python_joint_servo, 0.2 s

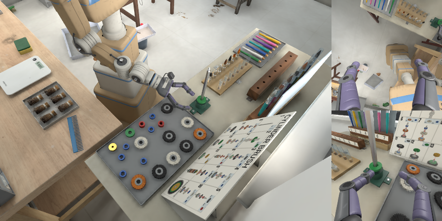R joints -2 -7 14 92 -14 -23 82, 518 -283 69, 92 5 -39, 5 -100 0, 58, tips 0 -38 146, 0 37 147. L joints 148 -1 -146 66 -78 73 -137, 420 214 479, 0 0 -100, 0 -100 0, 126, tips 0 75 146, 0 -74 147. Torso joints 575. Base. Camera 621 -822 804, -20 51 -83, 93 37 1
right.servo_j([-0.035, -0.128, 0.238, 1.608, -0.242, -0.395, 1.440])
right.gripper.move(0.058)
right.move_thumb(0.000, -0.038, 0.146)
right.move_index(0.000, 0.037, 0.147)
left.servo_j([2.588, -0.013, -2.548, 1.150, -1.359, 1.270, -2.396])
left.gripper.move(0.126)
left.move_thumb(0.000, 0.075, 0.146)
left.move_index(0.000, -0.074, 0.147)
torso.move(0.575)
base.move(0.000, 0.000, 0.000)

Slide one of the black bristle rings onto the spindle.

right.servo_j([0.017, -0.168, 0.266, 1.584, -0.086, -0.415, 1.388])
right.gripper.move(0.059)
right.move_index(0.000, 0.038, 0.147)
left.servo_j([2.586, -0.015, -2.550, 1.148, -1.358, 1.271, -2.396])
